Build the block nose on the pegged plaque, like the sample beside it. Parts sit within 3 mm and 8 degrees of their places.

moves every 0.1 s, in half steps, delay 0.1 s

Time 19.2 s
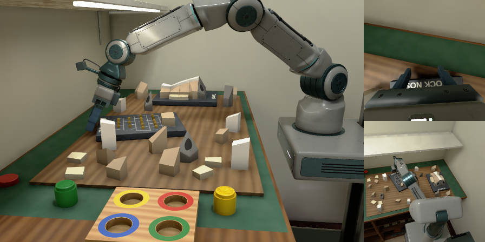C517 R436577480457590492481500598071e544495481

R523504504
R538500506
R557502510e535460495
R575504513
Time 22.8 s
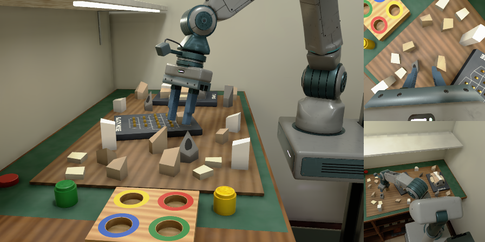C517 R504560432481596480424499565039e587465477

R523504472
R508502491
hold
hold
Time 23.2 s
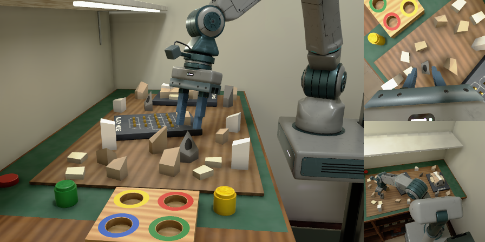C517 R507560429483597480422500562039e588465476

R499530502
R501560503
R501578503e478520474
R500572500
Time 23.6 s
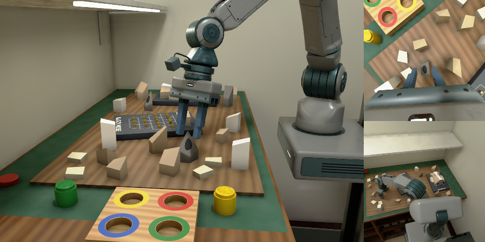C517 R507570429484597480422500562039e585468473

R500552500
R499532502
hold
hold
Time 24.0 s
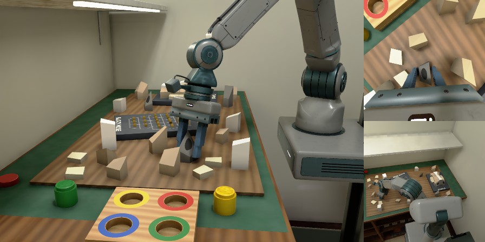C517 R507578429484597480422500562039e582470470

R500500500
hold
R500500500500500500462
hold
hold
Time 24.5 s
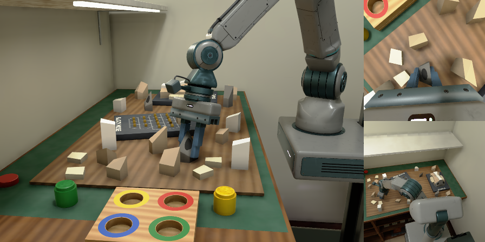C517 R507578429483597480422500562026e582470470

hold
R500498500
R500488500
R499474502500502500500
R491448516501514498500
